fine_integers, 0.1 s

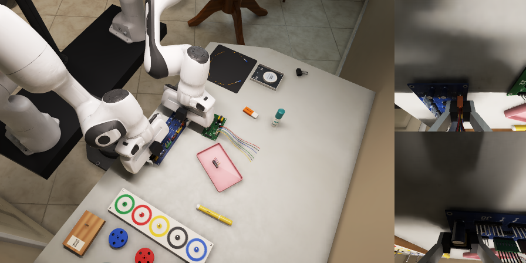R 558 -273 19, 37 -8 -93, 7 100 -5, 25. L 587 -100 28, -2 -29 -96, 100 -7 0, 7. Camera 826 -553 859, -19 45 -87, 90 44 4
55811,-27317,1914,868,27560,-921,2479,58685,-9975,2844,21408,19927,-3117,664

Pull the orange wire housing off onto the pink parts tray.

55708,-27452,1278,769,27617,-1381,0,58742,-9927,2970,21371,19765,-3369,0
